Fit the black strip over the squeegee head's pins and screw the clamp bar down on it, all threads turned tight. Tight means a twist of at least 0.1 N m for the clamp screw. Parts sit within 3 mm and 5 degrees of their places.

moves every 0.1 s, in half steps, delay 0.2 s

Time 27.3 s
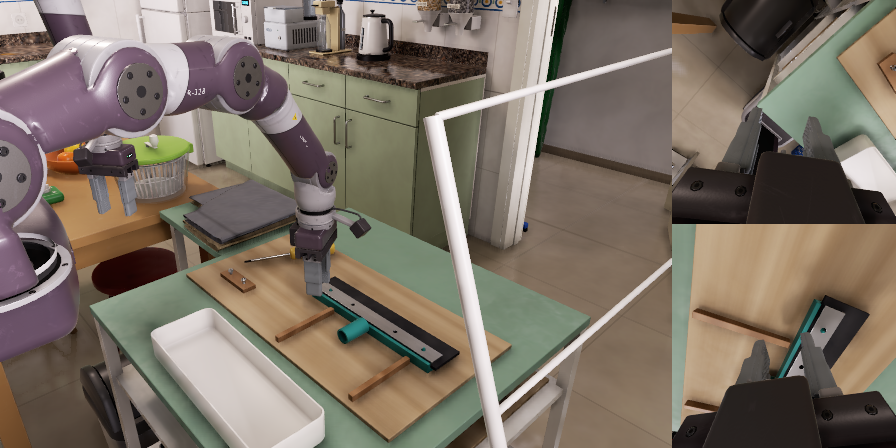C527 R489639466501600500525500597036e464534422 L394613491500600500598500478047e382490470

R397500555501446502500
R403500552501448502500
R414498546501454502500
R431498536501464502500
R452500524501476502500
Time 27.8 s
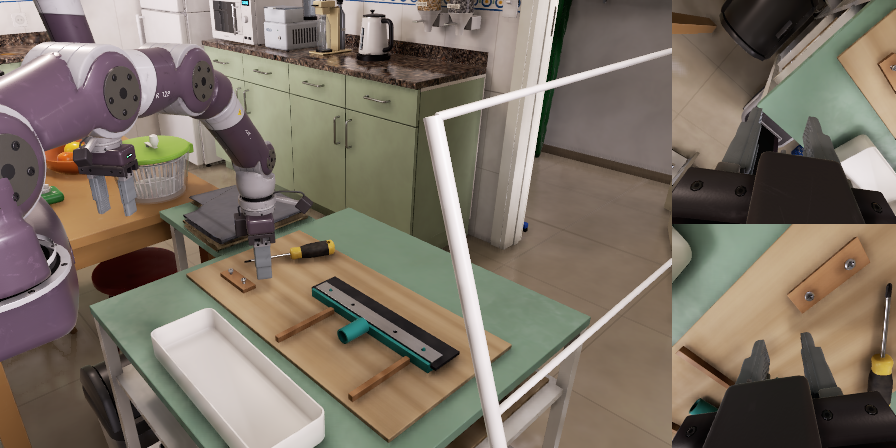C527 R462640481501600500476501597036e447538430 L393613491500600500598500478047e382490470

R476498512501488502500
hold
R499498498
hold
R499502498500500500486
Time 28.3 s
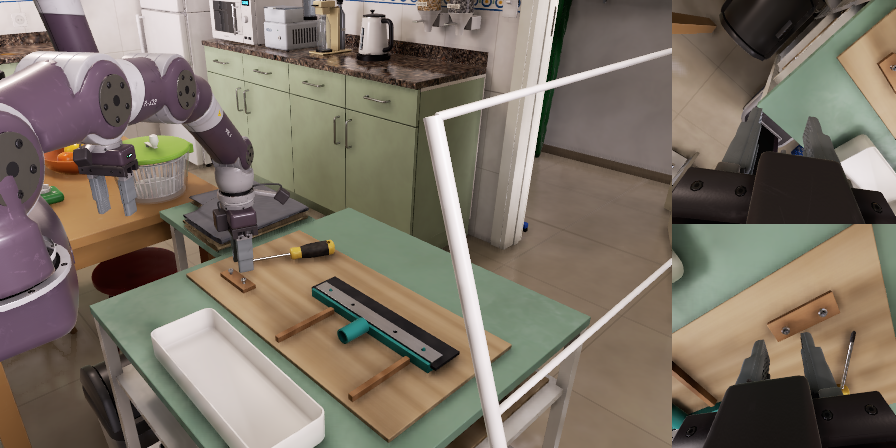C527 R453640486500600500461500592036e440541432 L394613491500600500598500478047e383490470

R499520498
R496538498
R496542498
R499534498
R500518497
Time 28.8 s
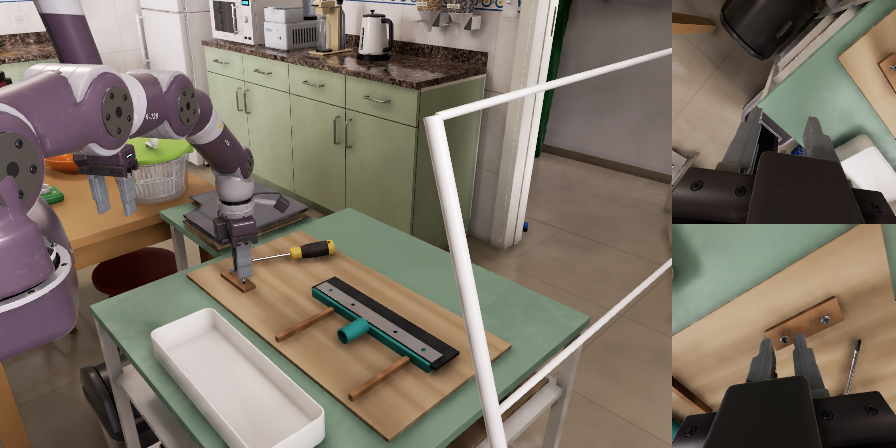C527 R453645487500600499461501592022e440546432 L394613491500600500598500478047e382490470

R500504497
hold
hold
R500498497500498500500
R500498497500498500478
hold
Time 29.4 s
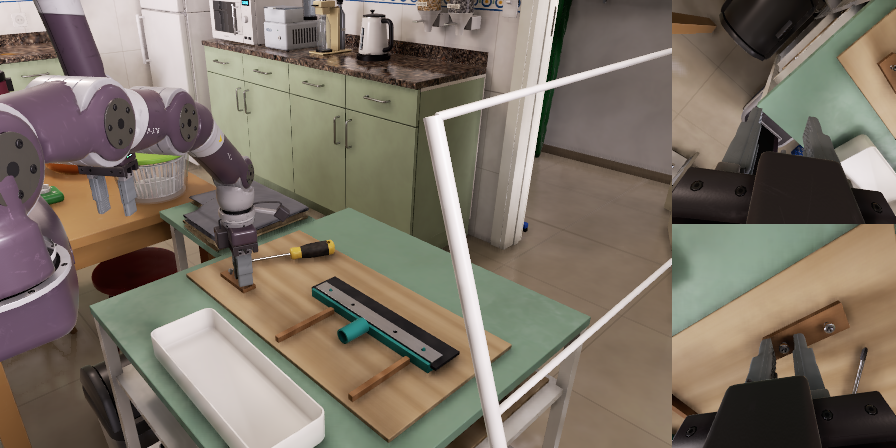C527 R453649487500600500461500592022e439552432 L394613491500600500598500478047e382490470

hold
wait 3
R499494498
R499472498
R503448495
R528438484500498500500
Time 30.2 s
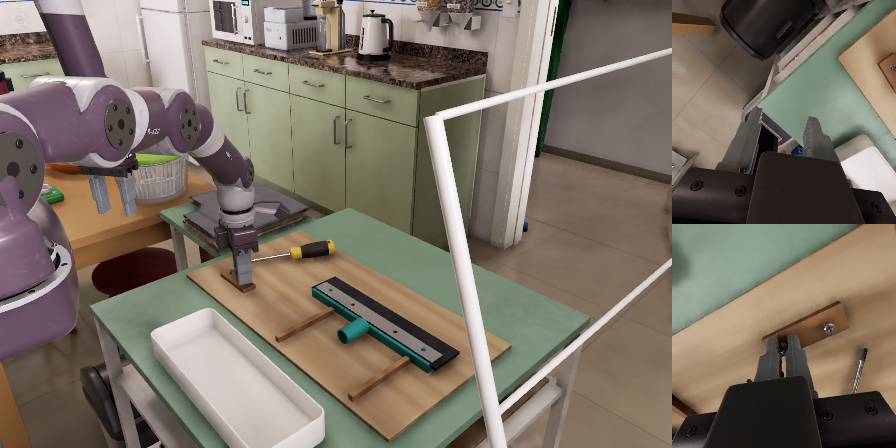C527 R453649487500600500460500592010e439552432 L394613491500600500598500478047e382490470

R558444473500494500500
R586466462500490500500
R602484454500488500500
R608494451500488500500
R611496452500488500500
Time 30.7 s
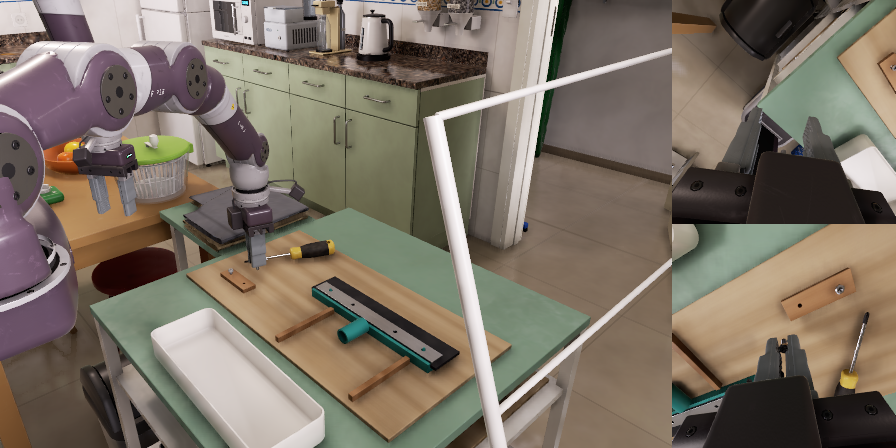C527 R464637482500600500457500590010e446536430 L393613491500600500598500478047e383490470

R609498453502488499500
R608498451500488497500
R602498454500488497500
R592500460500488497500
R565512469500492500500
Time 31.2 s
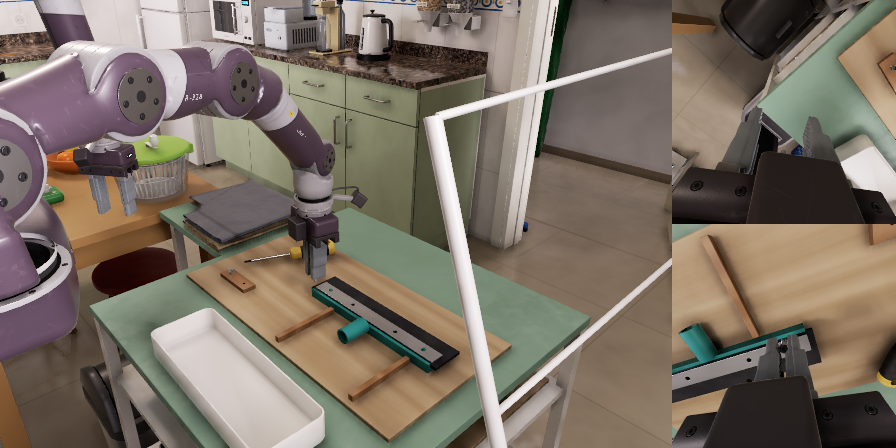C527 R493636469500600501447499585010e464537422 L394613491500600500598500478047e382490470

R536520483500496500500
R514516491
hold
hold
hold
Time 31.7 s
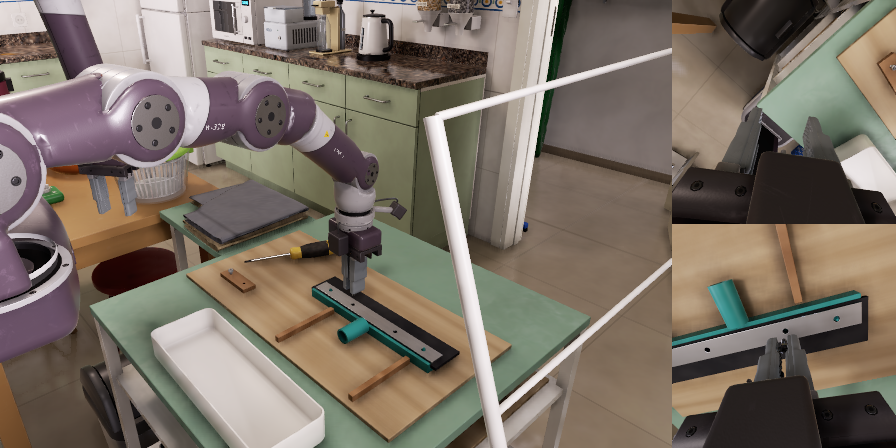C527 R509639463500600501441500581010e471545417 L394613491500600500598500478047e382490470

R499498498
hold
R499504498502500499500
R498512501503500497500
R500516503
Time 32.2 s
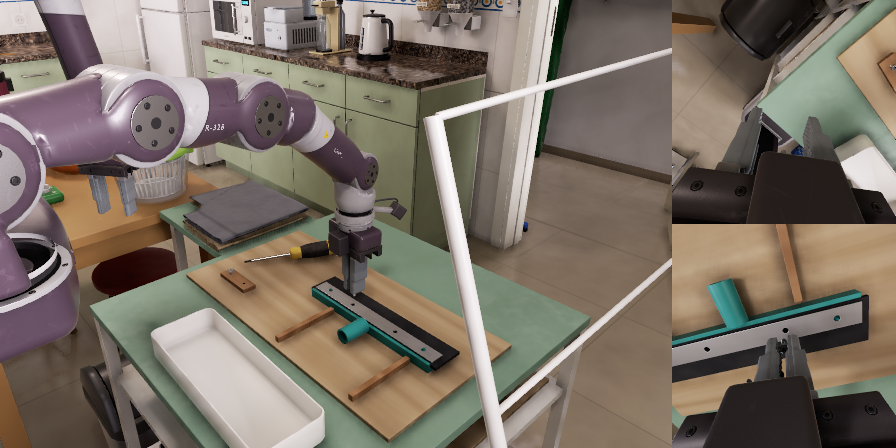C527 R509639463500600501441500581010e471545417 L394613491500600500598500478047e382490470

R498514501
R499510498
R497508497
R497506497
R495504497
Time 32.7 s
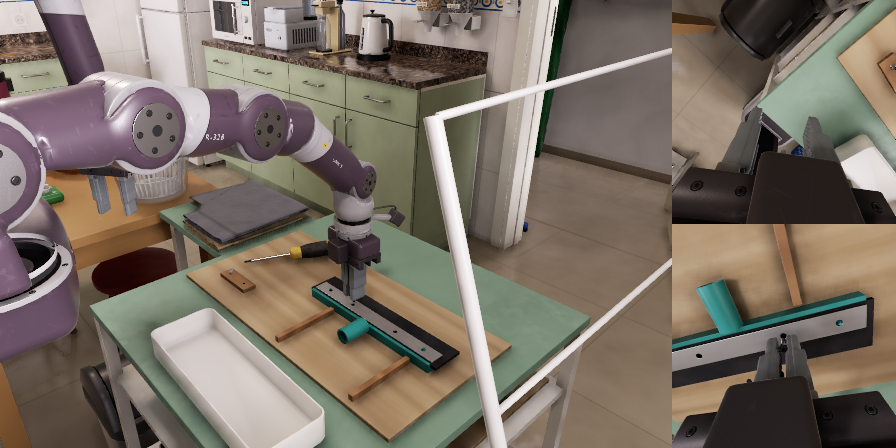C527 R508644463501600502441499581010e471549417 L394613491500600500598500478047e382490470

R496504495
R497504497
R499504498
R500506497
R500508497
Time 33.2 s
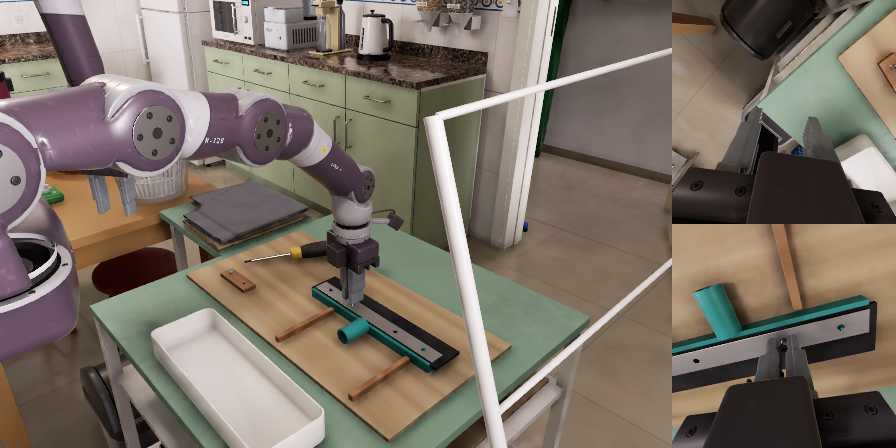C527 R508645463501600502441499581010e471550417 L394613491500600500598500478047e382490470

R500508497
R499506498
R499502498503498500500
hold
hold
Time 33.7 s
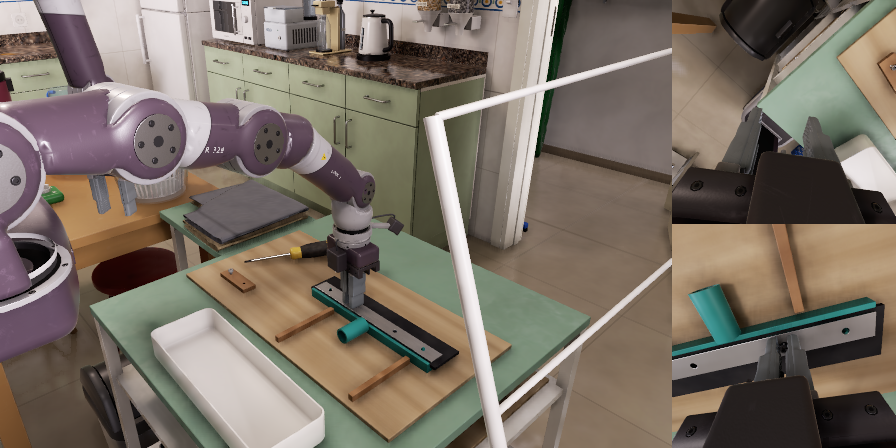C527 R508647463501600502441499581010e470553416 L394613491500600500598500478047e382490470

R499500498501550502500
R499500498501598502500
R499502498501618502500
R499502498501618502500
R499502498503620500500
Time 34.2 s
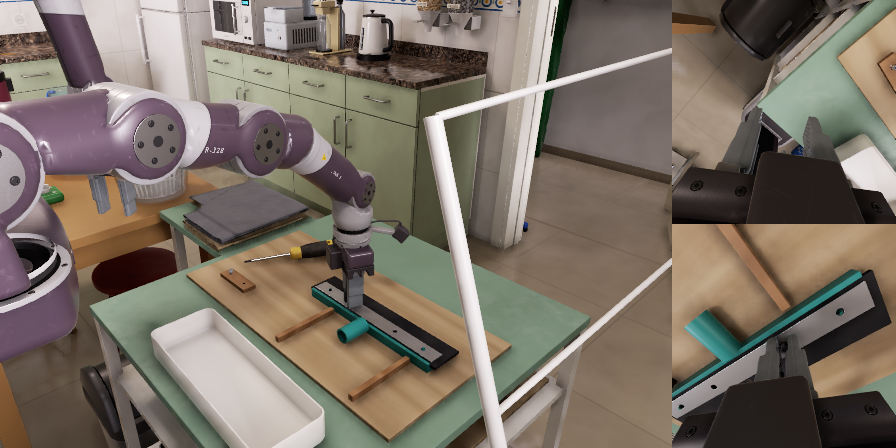C527 R508647463501600502483499599010e470553416 L394613490500600500598500478047e382490470

R499502498504620502500
R499502498503620503500
R499502498503618503500
R499502498501618502500
R499502498501618502500
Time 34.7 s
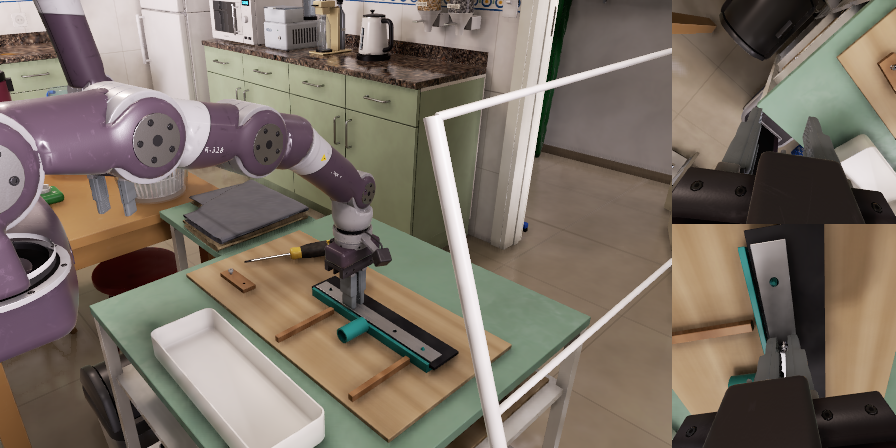C527 R508648463501600502581498559010e470553416 L394613491500600500598500478047e382490470

R499502498503620503500
R499502498503620503500
R500502497503622503500
R500502497501620502500
R499502496501620502500
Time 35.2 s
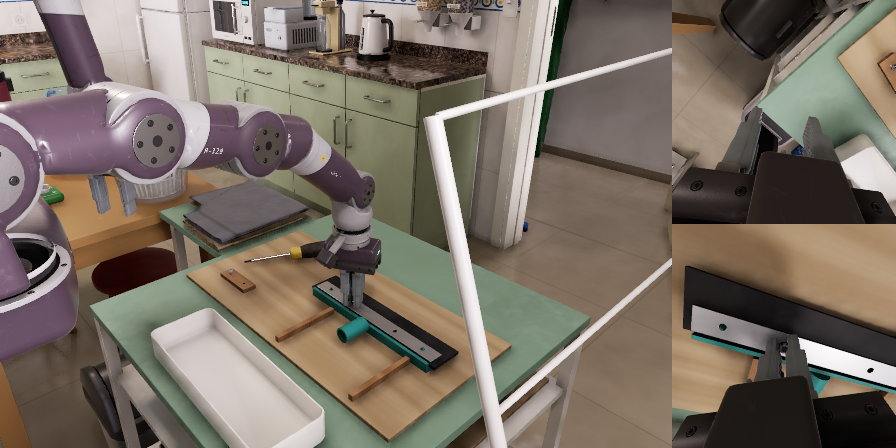C527 R508648463501600502589500455010e470554416 L394613491500600500598500478047e382490470

R499502496503618503500
R499502496503618503500
R499502496501620502500
R499500496501620502500
R499500496503620503500
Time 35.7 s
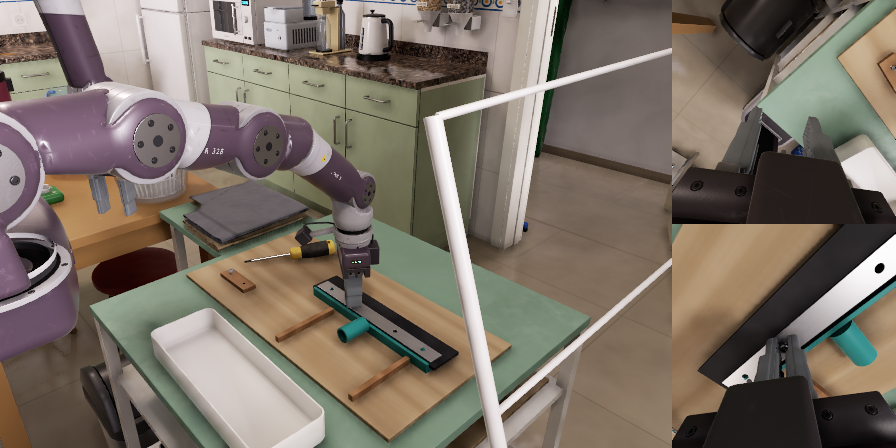C527 R508648464501600502499502400010e470554416 L394613491500600500598500478047e382490470

R499500496503620503500
R499500496501618502500
R499500496501620502500
R497500497501620502500
R497500497501618502500
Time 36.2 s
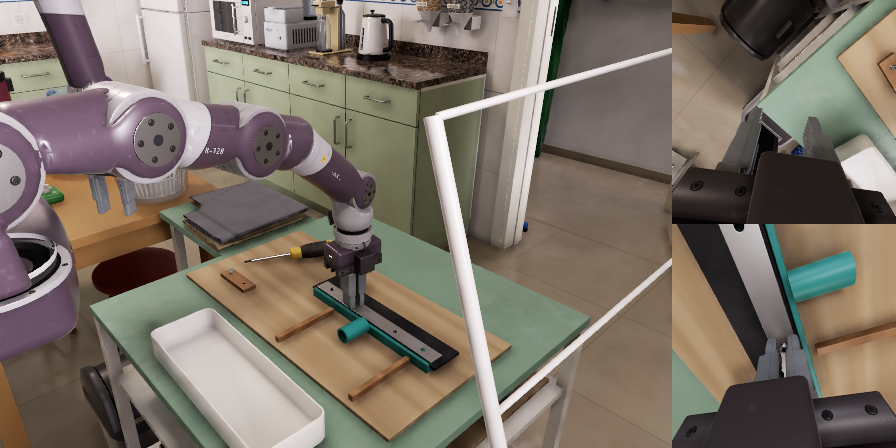C527 R508648463501600502410502457010e470554416 L394613491500600500598500478047e382490470

R497500497501610502500
R497500497501568502500
R497500497501526502500
hold
hold
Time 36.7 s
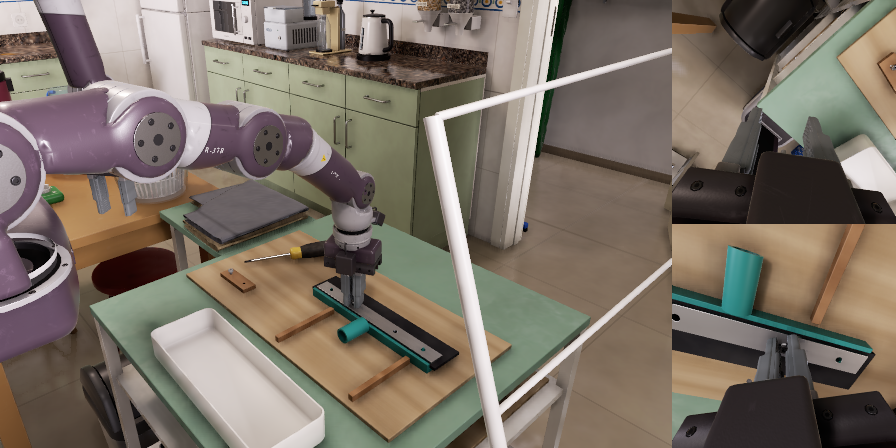C527 R508648463502600502408501540010e470554416 L394613491500600500598500478047e382490470

R497500497500500500512
hold
R497498497
hold
R499494498500498500500
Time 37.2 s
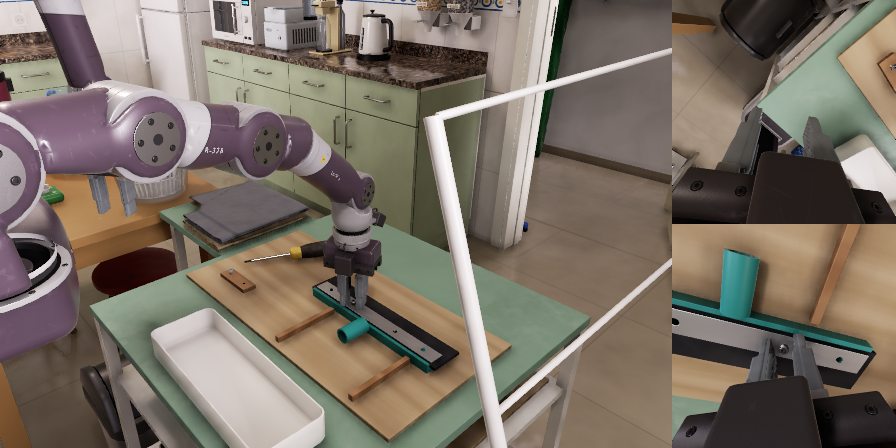C527 R508648463502600502409501541022e470554416 L394613491500600500598500478047e382490470

R496474498500494500500
R491452502500482500500
R476458509500450500500
R459478516499420498500
R453490521499404498500
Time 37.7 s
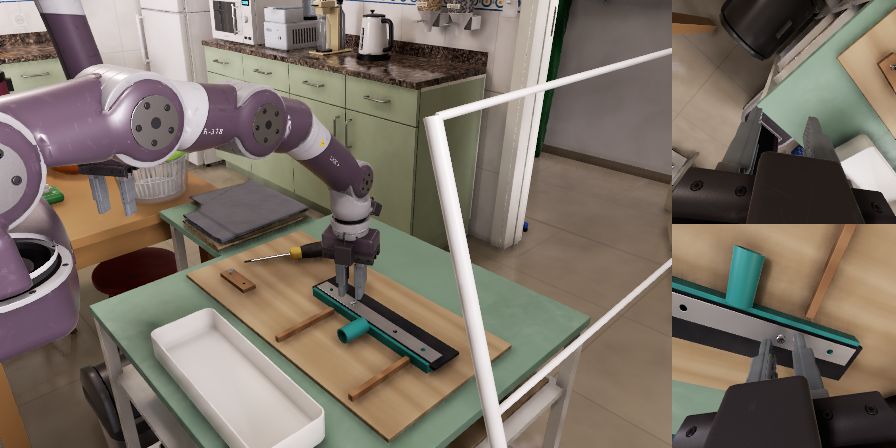C527 R507642464502600502405501530022e470547417 L394613491500600500598500478047e382490470

R453494521499400498500
R454496523500400497500
R453498521500400497500
R453498521499398498500
R453496521499400498500
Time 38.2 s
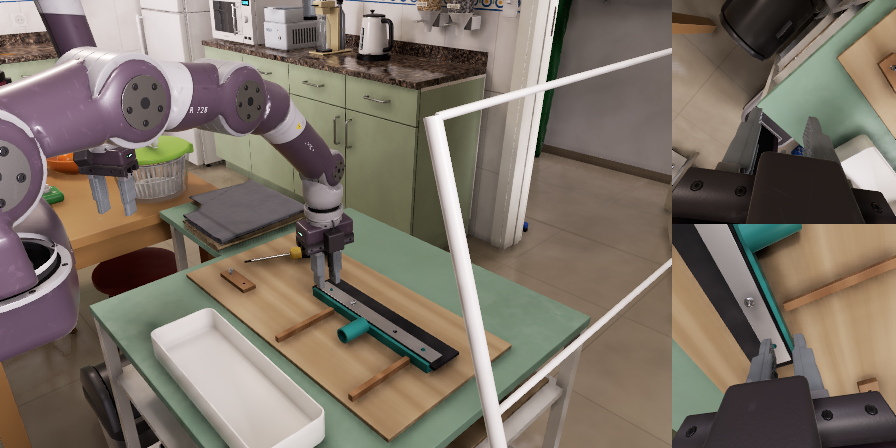C527 R494640471502600503417504444022e464542421 L394613491500600500598500478047e382490470

R453498521499400498500
R453498521499400498500
R454498520500400497500
R454496523500400497500
R453496521500400497500
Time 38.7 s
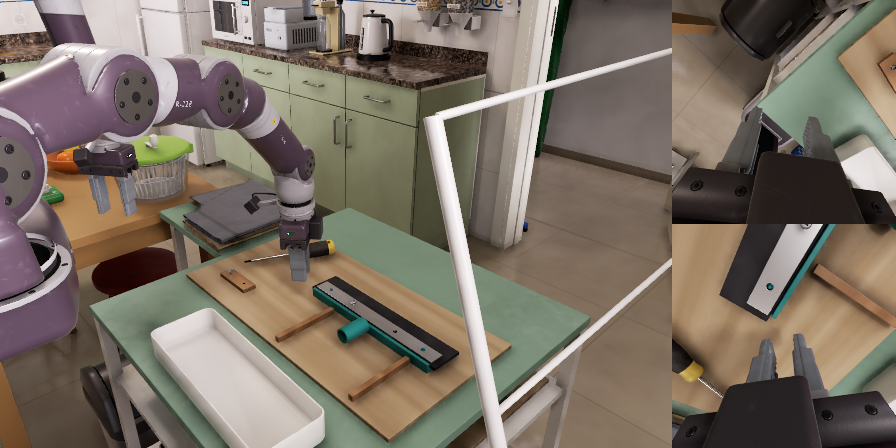C527 R482640477502600503496503400022e457541425 L394613491500600500598500478047e382490470

R453498521500400497500
R454498520499400496500
R453498521499398496500
R453498521497400497500
R453498521499400496500
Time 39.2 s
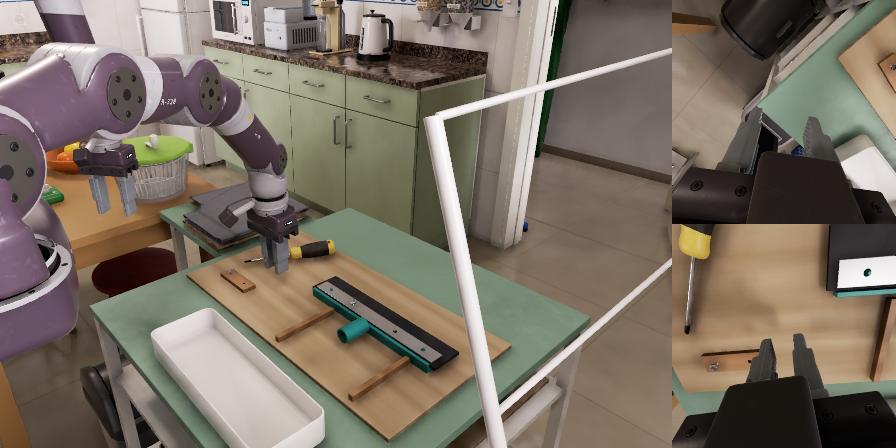C527 R469640484502600505578501438022e449541429 L394613491500600500598500478047e382490470

R454496523500400497500
R454498520500400497500
R455498522499400496500
R454496523501400494500
R454498520502404496500
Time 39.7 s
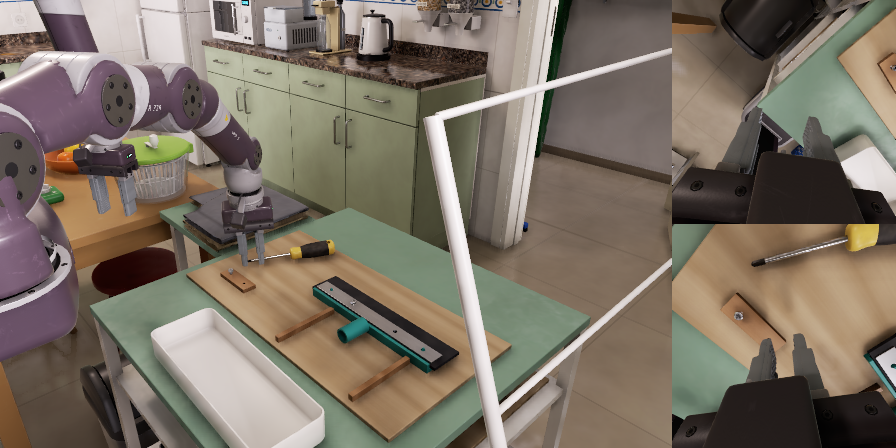C527 R457640491501600505596497526022e442544431 L394613491500600500598500478047e382490470

R457498520500408497500
R466498515500426497500
R475498511500446497500
R485498504502472499500
hold
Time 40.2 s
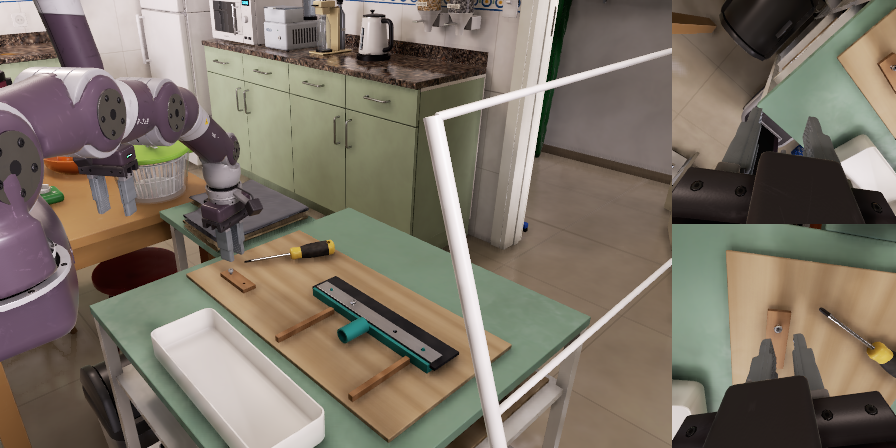C527 R446639497501600506548494587022e435549433 L394613491500600500598500478047e383490470

hold
R500498497500500500500
hold
hold
hold
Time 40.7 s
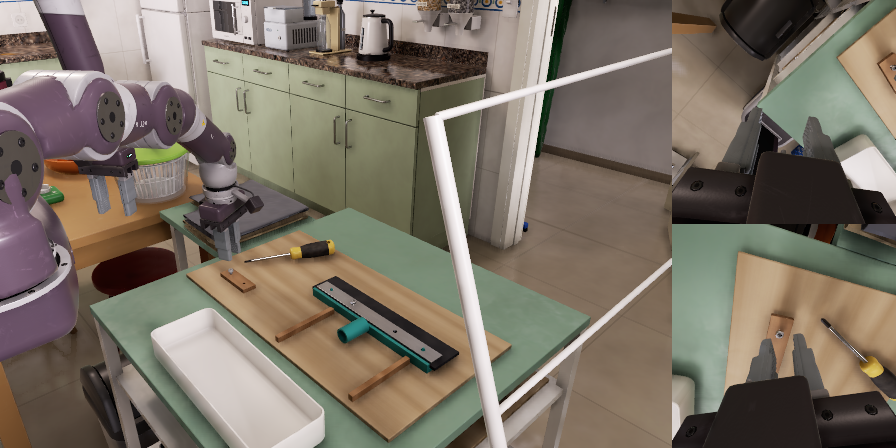C527 R445640497501600506541494591022e434550433 L394613491500600500598500478047e383490470

hold
R501496494
R502496493
hold
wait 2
R496520493
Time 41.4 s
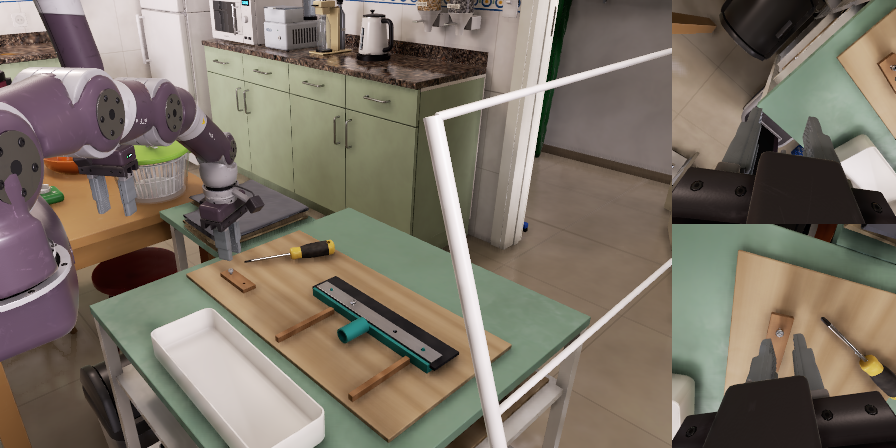C527 R445639497501600506541494591022e434549433 L394613491500600500598500478047e383490470

R497542490497500500500
R498544491
R499534496
R499518496
hold
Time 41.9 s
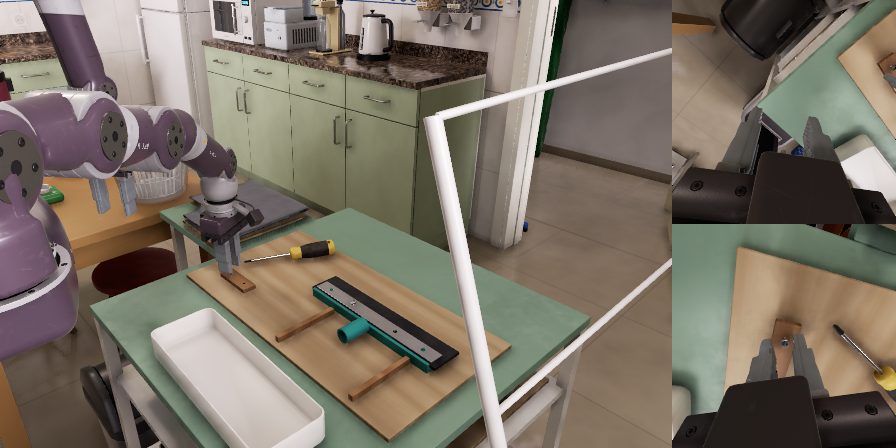C527 R444647496501600505541495591022e434558432 L394613491500600500598500478047e382490470

hold
R500498497
hold
hold
hold
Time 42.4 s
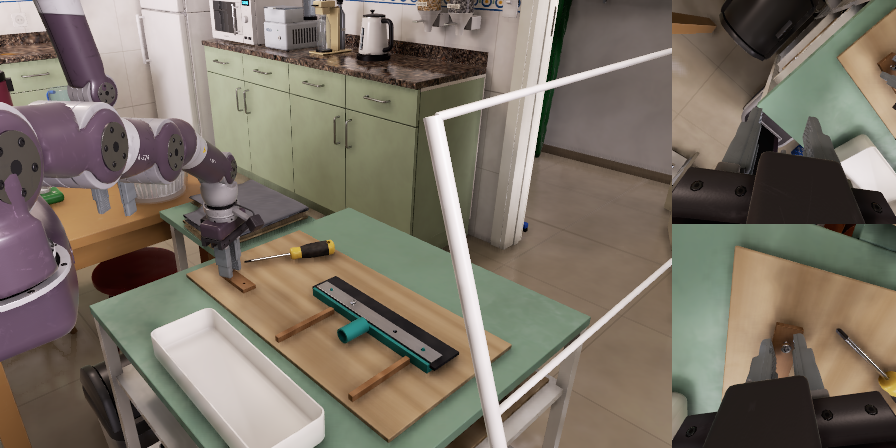C527 R444649496501600505541495591022e433562431 L394613491500600500598500478047e383490470

hold
R499498496500500500478
hold
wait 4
R499484498
R499460498e502438514
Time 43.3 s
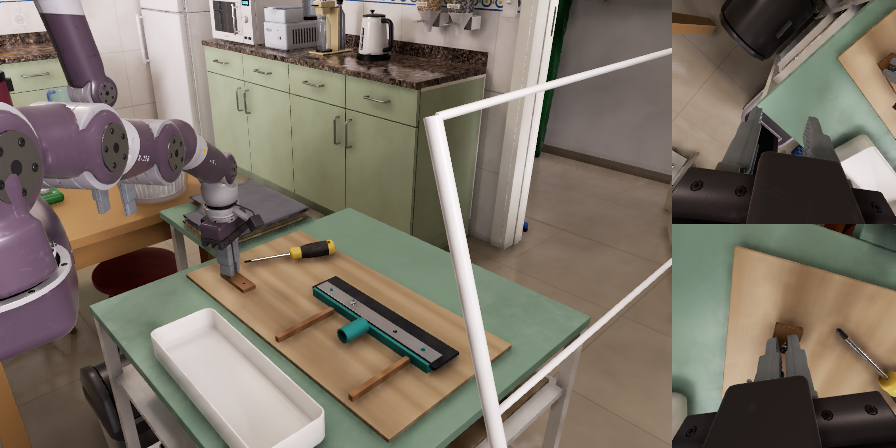C527 R444649496501600505541495591010e433563431 L394613491500600500598500478047e383490470

R514442491500496500500e512402514
R538438474500488500500
R562452453497480500500
R585476439496474498500
R597492432496470498500
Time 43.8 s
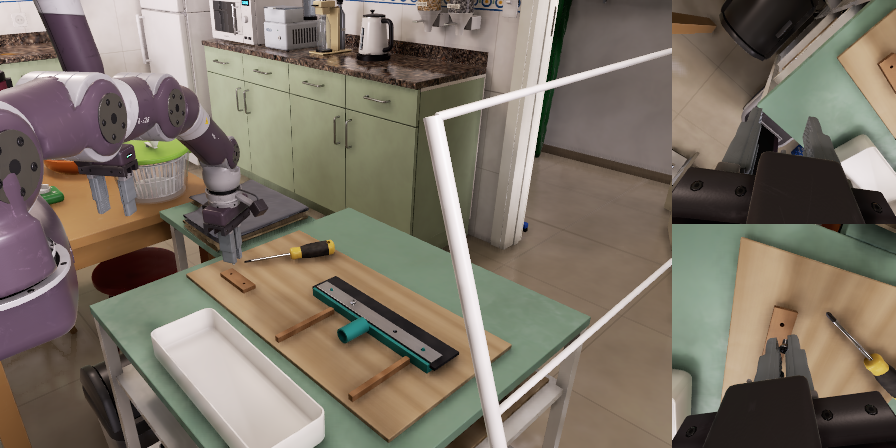C527 R448639494501600506537495593010e436544433 L393613491500600500598500478047e383490470

R599498431496470498500
R599498431497470497500
R598498434497470497500
R597498435497470500500
R598496434497472500500
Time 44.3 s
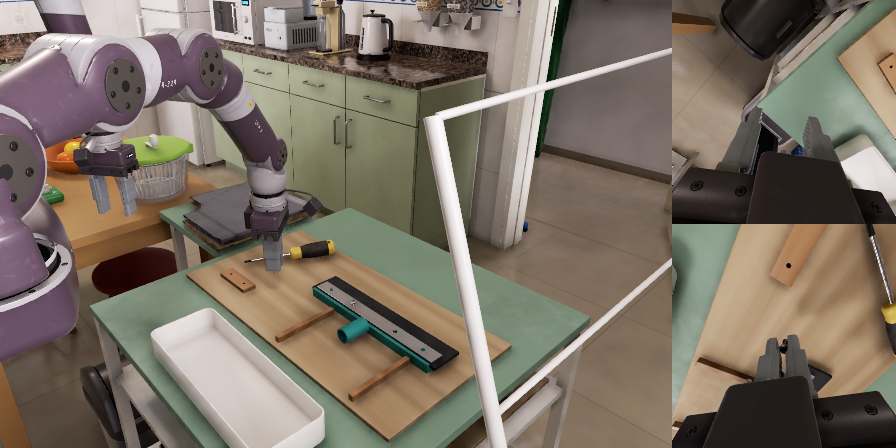C527 R473636477501600504512496599010e452532428 L394613491500600500598500478047e383490470

R600498432497472500500
R600498432497472500500
R598498434497470500500
R598498434499470498500
R595498436499472498500
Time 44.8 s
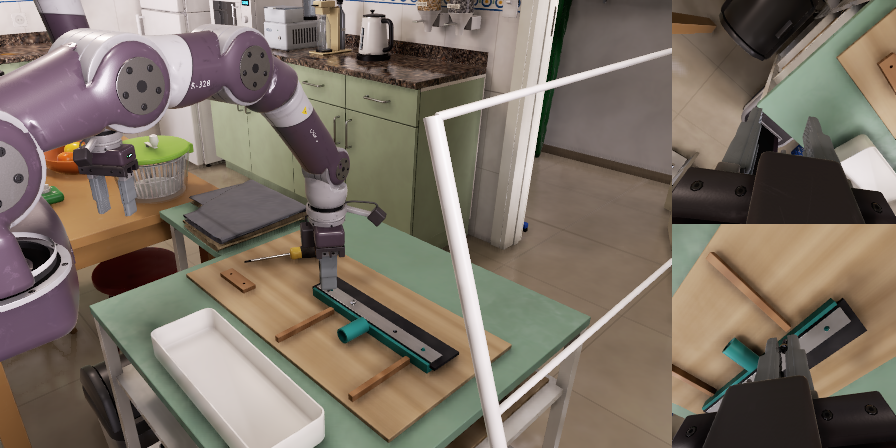C527 R499636459500600502485498599010e469531418 L394613491500600500598500478047e382490470

R588500443499474498500
R569506455499480498500
R542518470500488500500
R520520483500494500500
hold
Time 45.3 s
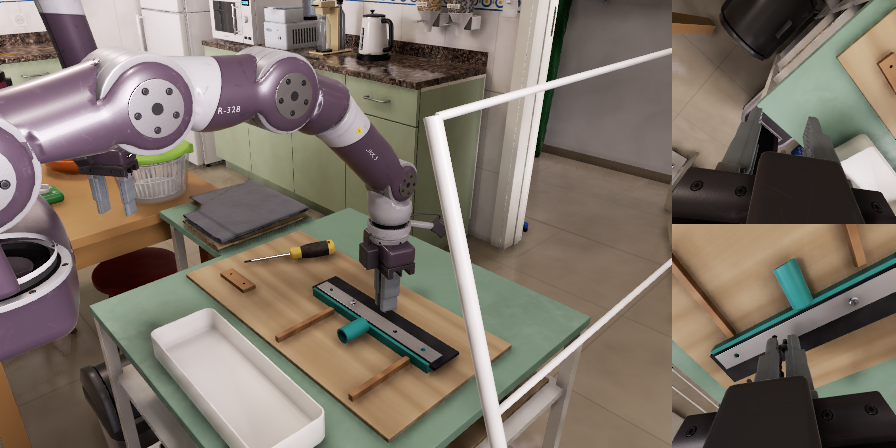C527 R523637444500600500461500592010e481537407 L394613490500600500598500478047e382490470

hold
hold
hold
hold
hold
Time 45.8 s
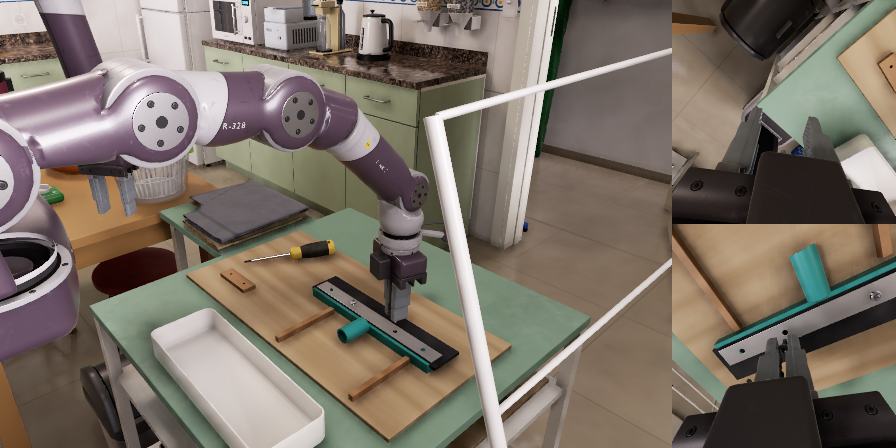C527 R526639442500600500459500591010e483541406 L394613491500600500598500478047e382490470

R498498501
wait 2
R499498498
hold
R499500498
R503506497500498500500
R506514498
R503516497
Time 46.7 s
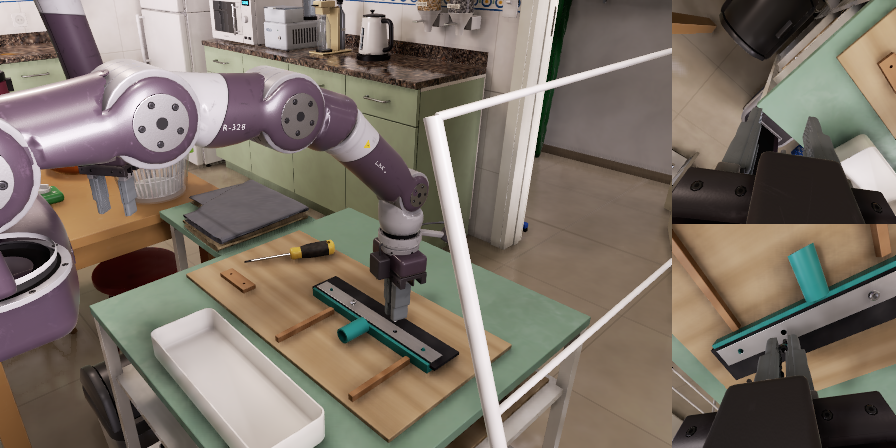C527 R526640442500600500459500591010e482542406 L394613491500600500598500478047e382490470

R500514497
R497510497
R495506497
R495504497
R495504497
